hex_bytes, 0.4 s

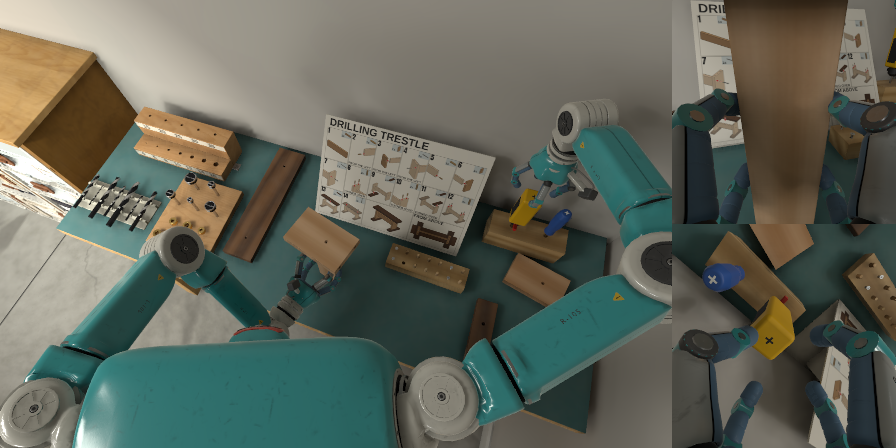R 385 753 438, 0 100 -1, -93 0 37, 59, tips 0 -36 123, 36 0 123, 0 36 123, -36 0 123. L -85 903 338, 58 0 81, 57 -71 -41, 79, tips 0 47 123, 45 0 122, 0 -45 122, -48 0 123. Base. Camera 1025, -6 90 44, 100 7 0

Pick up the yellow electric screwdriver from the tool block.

7B47928407FF7F78A886E8008008008008008008008008008008008008008008008008008007DF800800800800800800800800800800800800800800800
